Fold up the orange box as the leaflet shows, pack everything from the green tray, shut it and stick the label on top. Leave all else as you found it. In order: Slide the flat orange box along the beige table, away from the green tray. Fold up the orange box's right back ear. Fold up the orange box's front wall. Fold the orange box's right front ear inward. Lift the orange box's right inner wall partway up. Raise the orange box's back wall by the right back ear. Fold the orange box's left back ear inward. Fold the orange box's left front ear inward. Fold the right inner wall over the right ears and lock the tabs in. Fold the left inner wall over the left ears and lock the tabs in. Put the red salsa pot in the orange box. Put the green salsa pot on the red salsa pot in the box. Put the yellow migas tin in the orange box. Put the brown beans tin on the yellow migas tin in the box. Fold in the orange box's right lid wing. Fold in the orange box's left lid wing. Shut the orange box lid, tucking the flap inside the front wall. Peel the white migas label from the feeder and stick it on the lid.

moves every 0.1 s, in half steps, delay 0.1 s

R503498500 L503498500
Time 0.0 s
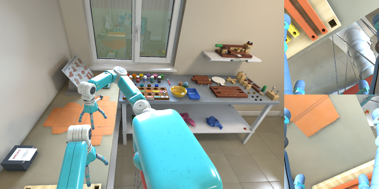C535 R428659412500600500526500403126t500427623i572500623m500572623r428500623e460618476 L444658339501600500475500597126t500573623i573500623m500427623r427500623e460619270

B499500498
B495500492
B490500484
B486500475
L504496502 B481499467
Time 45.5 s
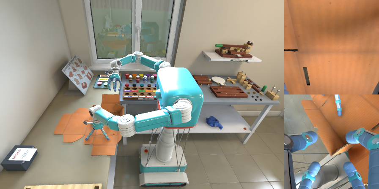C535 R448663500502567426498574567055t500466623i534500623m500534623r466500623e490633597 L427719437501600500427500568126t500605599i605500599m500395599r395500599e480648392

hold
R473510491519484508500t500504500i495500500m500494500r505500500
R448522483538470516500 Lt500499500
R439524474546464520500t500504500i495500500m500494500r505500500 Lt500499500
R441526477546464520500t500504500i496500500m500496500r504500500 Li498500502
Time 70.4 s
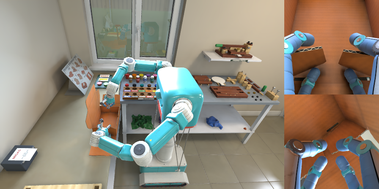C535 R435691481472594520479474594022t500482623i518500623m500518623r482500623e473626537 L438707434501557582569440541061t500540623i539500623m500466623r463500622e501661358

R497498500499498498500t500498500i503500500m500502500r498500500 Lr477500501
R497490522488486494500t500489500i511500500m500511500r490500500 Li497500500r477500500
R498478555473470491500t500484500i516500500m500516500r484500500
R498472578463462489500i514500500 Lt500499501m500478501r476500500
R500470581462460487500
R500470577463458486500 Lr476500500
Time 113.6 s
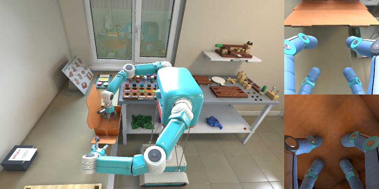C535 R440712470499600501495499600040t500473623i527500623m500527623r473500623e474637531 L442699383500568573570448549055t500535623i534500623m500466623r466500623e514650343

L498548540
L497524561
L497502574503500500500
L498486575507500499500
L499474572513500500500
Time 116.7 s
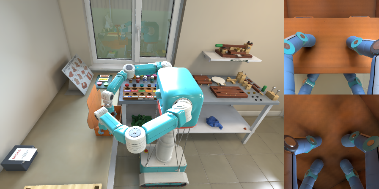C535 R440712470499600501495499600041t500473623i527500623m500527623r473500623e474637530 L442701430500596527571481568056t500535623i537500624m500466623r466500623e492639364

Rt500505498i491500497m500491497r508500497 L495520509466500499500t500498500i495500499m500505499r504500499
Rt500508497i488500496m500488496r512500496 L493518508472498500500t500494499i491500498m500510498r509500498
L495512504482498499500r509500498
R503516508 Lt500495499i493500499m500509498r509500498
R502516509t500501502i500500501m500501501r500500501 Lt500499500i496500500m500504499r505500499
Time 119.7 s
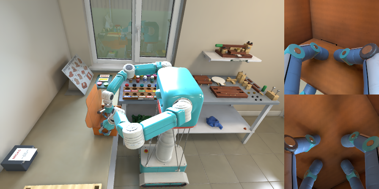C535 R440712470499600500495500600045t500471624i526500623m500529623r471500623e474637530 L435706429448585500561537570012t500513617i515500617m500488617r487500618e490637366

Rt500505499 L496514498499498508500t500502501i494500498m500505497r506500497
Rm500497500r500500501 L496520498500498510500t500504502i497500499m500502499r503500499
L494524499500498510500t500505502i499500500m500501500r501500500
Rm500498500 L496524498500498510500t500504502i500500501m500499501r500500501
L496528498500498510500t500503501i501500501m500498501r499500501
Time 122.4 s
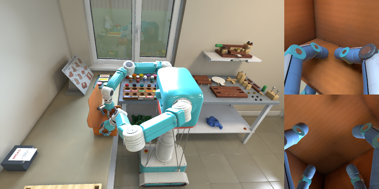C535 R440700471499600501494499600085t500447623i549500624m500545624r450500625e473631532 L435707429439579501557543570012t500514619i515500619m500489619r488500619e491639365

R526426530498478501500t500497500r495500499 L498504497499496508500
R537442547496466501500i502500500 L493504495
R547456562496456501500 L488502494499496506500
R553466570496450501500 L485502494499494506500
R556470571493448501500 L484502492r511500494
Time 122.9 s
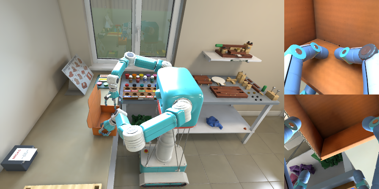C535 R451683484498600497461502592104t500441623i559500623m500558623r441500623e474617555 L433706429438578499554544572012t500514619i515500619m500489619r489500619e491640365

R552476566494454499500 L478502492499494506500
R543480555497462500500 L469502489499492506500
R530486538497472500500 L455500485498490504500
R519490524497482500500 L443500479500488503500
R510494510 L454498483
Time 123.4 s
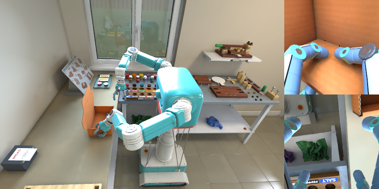C535 R461678497499600492433506574104t500441623i559500623m500558623r441500623e479615572 L423707426438578495549544575012t500515619i515500619m500489619r489500619e489640368

R504498502 L480498491498496504500
L495496497
Lt500496498i490500496m500508496r507500496
Lt500494497i488500494m500510494r509500495
Lt500495498i490500496m500508496r507500497
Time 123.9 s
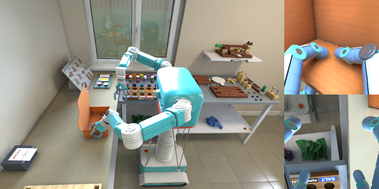C535 R461678498499600492433506574104t500441623i559500623m500558623r441500623e479615572 L420706424437578494548545576013t500515620i515500620m500489619r489500619e489640368

R503498500 Lt500497499i493500497m500505497r504500498
R504496502
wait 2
Li494500497
R502498499 Lt500499499i497500499m500503499r502500499
Lt500501500i501500500m500499500r499500500
Lt500502500i502500500m500498500r498500500
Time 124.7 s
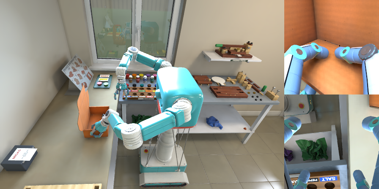C535 R462678498499600492433506574104t500441623i559500623m500558623r441500623e479615572 L420706424437578494548545576014t500515620i515500620m500488619r488500619e489640368

Lt500503500i503500500m500497500r497500500
Lt500504500i504500500m500496500r496500500
Lt500510501i511500501m500487502r488500502
Lt500523502i521500502m500478503r478500503
Lt500525502i526500502m500472503r472500503
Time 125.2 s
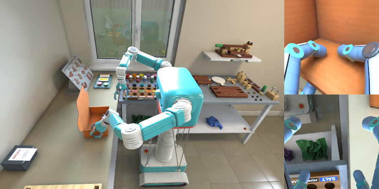C535 R462678498499600492433506574104t500441623i559500623m500558623r441500623e479615572 L420706424437577494547545576031t500524621i523500621m500480620r480500621e489640368

Li520500502m500478502r478500502
Lt500509501
Lr494500500
Li502500500m500497500r497500500
hold
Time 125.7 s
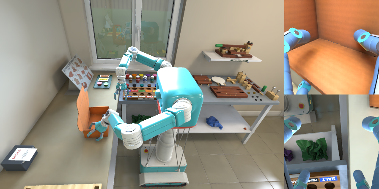C535 R462678498499600492433506574104t500441623i559500623m500558623r441500623e479615572 L420706424437577494548545576080t500547623i546500623m500454623r454500623e489640368

Li501500500
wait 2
L503492500
L503484500
L501466502
L503446500
L509434498502500499500
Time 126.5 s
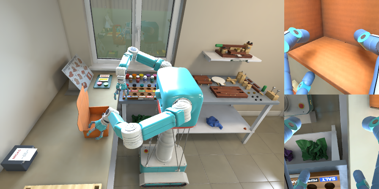C535 R462678498500600492433506574104t500441623i559500623m500558623r441500623e479615572 L421700424437577494547545576080t500547623i546500623m500454623r454500623e489637367

L519430495503502495500
L535436490507502489500
L553444483512504483500
Re500500500 L568458477516506475500e544460450
L583470473518508471500e555462444
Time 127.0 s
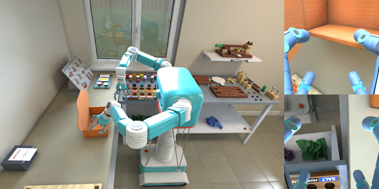C535 R462678498500600492433506574104t500441623i559500623m500558623r441500623e479615572 L432685421447585503555532577080t500547623i546500623m500454623r454500623e497626358

L590478469520510467500
L595480468521510465500
L595482468521510465500
L594482467521510465500
L588486469524508469500
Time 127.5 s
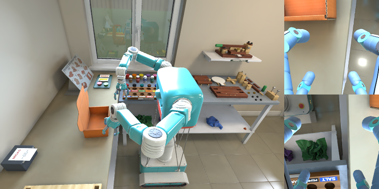C535 R462678498500600492433506574104t500441623i559500623m500558623r441500623e479615572 L458680412477594524567498575080t500547623i546500623m500454623r454500623e515620343

L582492471530508474500
L571498474539510482500
L561502477547508488500
L551510480553506493500
L542514482558504500500
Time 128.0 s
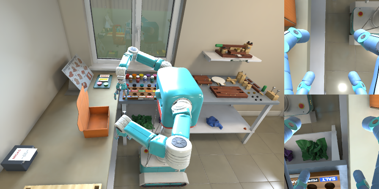C535 R462678498500600492433506574104t500441623i559500623m500558623r441500623e479615572 L475680407493583555569464563080t500547623i546500623m500454623r454500623e533620335

L538516483562504504500
L538518483562504504500
L537518486562504504500
L536516487562504504500
L527510492547502504500
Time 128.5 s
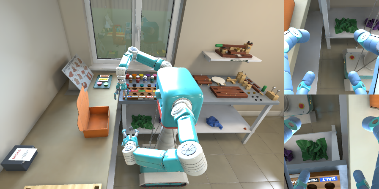C535 R462678498499600492433506574104t500441623i559500623m500558623r441500623e479615572 L485684403494540592571437532080t500547623i546500623m500454623r454500623e546624331

L512502496522500503500
hold
hold
hold
hold
L504498502
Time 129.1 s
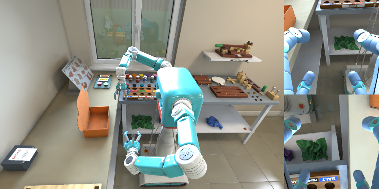C535 R462678498499600492433506574104t500441623i559500623m500558623r441500623e479615572 L487685402494525597572434522080t500547623i546500623m500454623r454500623e546628331

hold
hold
L503496500
B504500500
B515500500
B528500500
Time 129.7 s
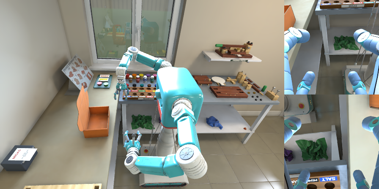C535 R462678498499600492433506574104t500441623i559500623m500558623r441500623e478615572 L488684402494525597572434522080t500547623i546500623m500454623r454500623e546628331

L494502499500500500500 B541500501
L497500500 B551500501
B557500501
B558500501
B557500502
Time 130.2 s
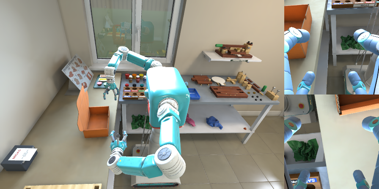C535 R435678497499600492433506574104t500441623i559500623m500558623r441500623e449615571 L461685401493525597572434522080t500547623i546500623m500454623r454500623e516628329

B552500502
B543500502
B530500501
B517500500
hold
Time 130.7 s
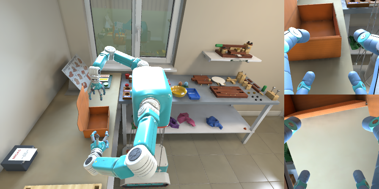C535 R412678495500600492433506574104t500441623i559500623m500558623r441500623e429615570 L438685400493525597572434522080t500547623i546500623m500454623r454500623e498628329

hold
hold
hold
hold
R503496500
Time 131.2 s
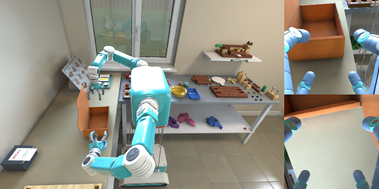C535 R411678495500600492433506574104t500441623i559500623m500558623r441500623e428615570 L438685400493525597572434522080t500547623i546500623m500454623r454500623e497628328

hold
hold
R504500505t500502500m500499500r501500500
R515510529503496500500t500511500i491500500m500491500r509500500
R520520558506492501500t500513500i488500500m500488500r512500500
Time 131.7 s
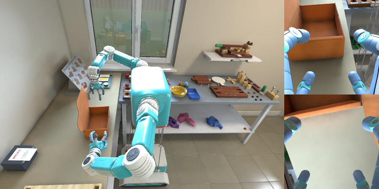C535 R412679496499600492432506573102t500442623i559500623m500558623r442500623e429615572 L438685400493525597572434522080t500547623i546500623m500454623r454500623e497628329

R504518589506494501500t500510500i489500500m500488500r512500500
R480512607504496499500t500505500i490500500m500495500r505500500
R471508618i495500500m500495500r505500500
R467508620503498500500t500503500i496500500m500496500r504500500e553500573
R466506619503496500500t500497500i494500500m500492500r508500500
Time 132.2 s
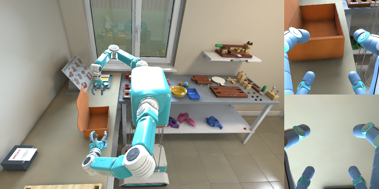C535 R409683523500600495429503570077t500455623i544500623m500545623r454500623e441617593 L438685400493525597572434522080t500547623i546500623m500454623r454500623e497628329

R466504619503496500500t500502500i499500500m500498500r502500500
R466506619504498499500t500506499i492500499m500492499r508500499
R466508619504498499500t500503500i501500500m500502500r499500500
R468508617503496500500m500502500
R468506617503496500500
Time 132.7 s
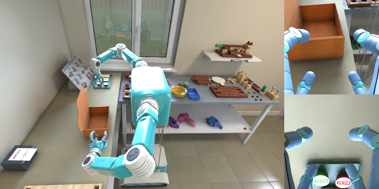C535 R400686553501600498427502569067t500459623i539500623m500539623r461500623e451618604 L438685400493525597572434522080t500547623i546500623m500454623r454500623e497628329

R466506619e526504520
R469506609503498500500e517500512
R482502568
R495498522501498502500
hold
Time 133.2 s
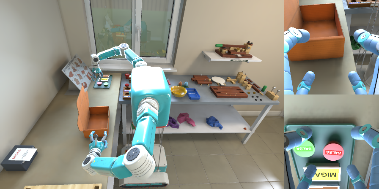C535 R392688581501600500426501567071t500457623i542500623m500542623r458500623e458620609 L438685400493525597572434522080t500547623i546500623m500454623r454500623e497628329

hold
hold
hold
hold
R499496498
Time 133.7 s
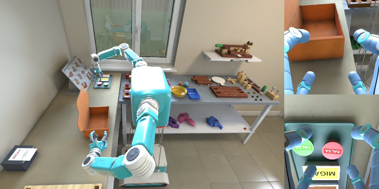C535 R392688581500600500425500567071t500457623i542500623m500542623r458500623e458620609 L438685400493525597572434522080t500547623i546500623m500454623r454500623e497628329

hold
hold
hold
R500524526
R497548551
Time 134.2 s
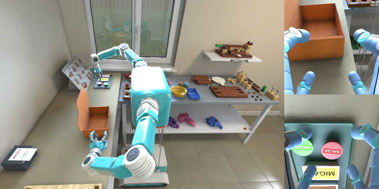C535 R391688581500600500425500566071t500457623i542500623m500542623r458500623e458620609 L438685400493525597572434522080t500547623i546500623m500454623r454500623e497628329

R497556558
R497554551
R497548535
R499542521
R500538510
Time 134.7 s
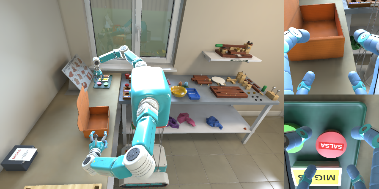C535 R390703594500600500425500567071t500457623i542500623m500542623r458500623e457627610 L438685400493525597572434522080t500547623i546500623m500454623r454500623e497628329

R501534504
R500518500
R502504499
hold
hold
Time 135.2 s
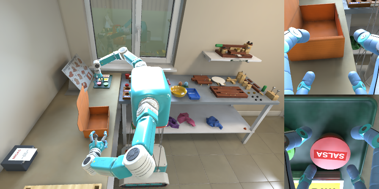C535 R390709595500600500425500567071t500457623i542500623m500542623r458500623e457629610 L438685400493525597572434522080t500547623i546500623m500454623r454500623e497628329

Rt500504500i496500500m500496500r504500500
Rt500512500i488500500m500488500r512500500
Rt500512500i488500500m500488500r512500500
Rt500513500i487500500m500488500r512500500
Rt500513500i487500500m500488500r512500500
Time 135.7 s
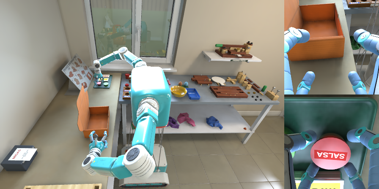C535 R390709595500600500425500567051t500468623i532500624m500532623r467500623e457629610 L438685400493525597572434522080t500547623i546500623m500454623r454500623e497628329

Rt500502499i497500499m500497499r503500499
Rt500502498i494500497m500493497r506500497
Rt500504497i492500496m500490495r508500496
Rm500491497
Rr506500498
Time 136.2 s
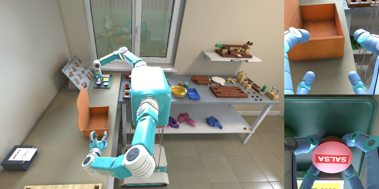C535 R390709595500600500425500567042t500473623i527500623m500528622r473500622e457629610 L438685400493525597572434522080t500547623i546500623m500454623r454500623e497628329

Ri493500498
hold
hold
R503464495
R504430486
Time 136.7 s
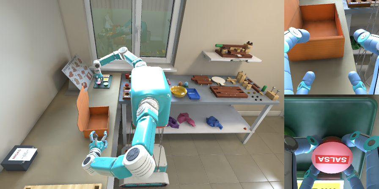C535 R390709595500600500425500567042t500473622i527500623m500528623r473500622e457629610 L438685400493525597572434522080t500547623i546500623m500454623r454500623e497628329

R510420464
R518432442
R522448421500498500500
R525460406e491476489
R528472394500498500500
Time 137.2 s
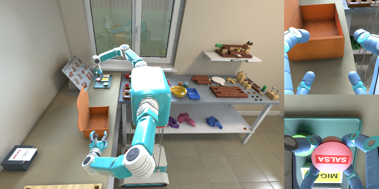C535 R394692583500600500425500566042t500473622i527500623m500528623r472500622e459622610 L438685400493525597572434522080t500547623i546500623m500454623r454500623e497628329

R530482390
R530490390500498500500
R530490390
R530490390499498498500e455492459
R528490391
